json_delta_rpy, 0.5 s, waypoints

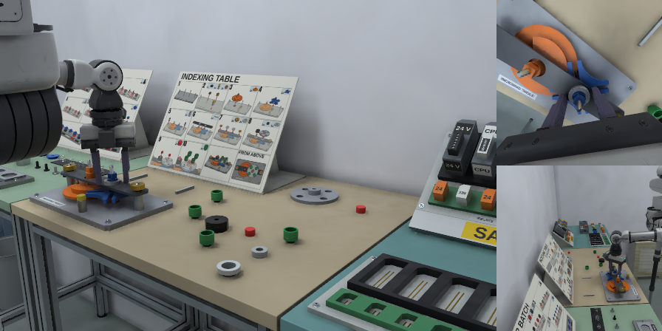R 586 296 66, 0 0 -100, 75 -66 0, 47. Base. Camera -24 -594 368, 75 61 -26, 63 -78 -2

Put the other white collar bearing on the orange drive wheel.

{"arm": {"position": {"x": 0.2, "y": -16.8, "z": 51.4}, "grip": 0.49}, "base": {"forward": -0.1, "left": 0.0, "turn_left": 0.0}}
